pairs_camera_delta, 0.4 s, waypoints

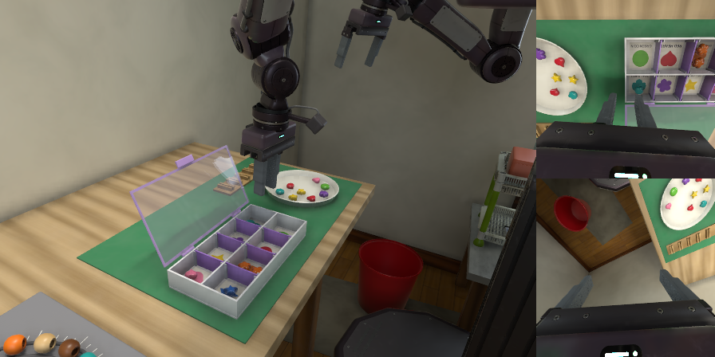R 224 -302 907, -21 79 58, -79 21 -58, 110. L -5 13 680, -8 89 45, -56 33 -76, 29. Camera 1169, 3 -91 -42

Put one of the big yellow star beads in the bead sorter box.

R: position x=+0 y=+0 z=+1 | L: position x=+80 y=-13 z=+126 rotation rx=-1.7 ry=+4.3 rz=-0.7
